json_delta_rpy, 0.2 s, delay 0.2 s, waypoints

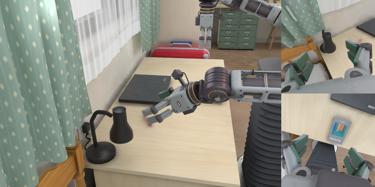R 506 45 322, 0 0 -100, 0 -100 0, 112. L 649 569 258, 80 -29 -53, -30 -95 7, 101. Camera 507 1311 682, 22 -87 -44, -97 -23 -4

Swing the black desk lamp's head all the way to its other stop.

{"right": {"position": {"x": 0.2, "y": 0.2, "z": -0.2}}, "left": {"position": {"x": 25.8, "y": 4.4, "z": -20.8}, "rotation": {"roll": -4.7, "pitch": -13.6, "yaw": -2.5}, "grip": 0.88}}
